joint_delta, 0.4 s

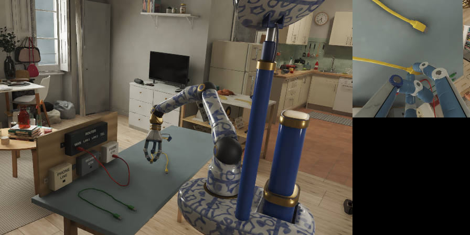R joints 53 52 39 85 -13 69 -127, 491 -155 69, -16 39 -91, -34 84 42, 21, tips 0 28 102, 12 5 148, -12 5 148. Torso joints 512. Base. Camera -215 1099 710, 41 -87 -27, -89 -44 8

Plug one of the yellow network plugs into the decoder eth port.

R490510500465504521502485t500500500i485497493m516498492 B500500500
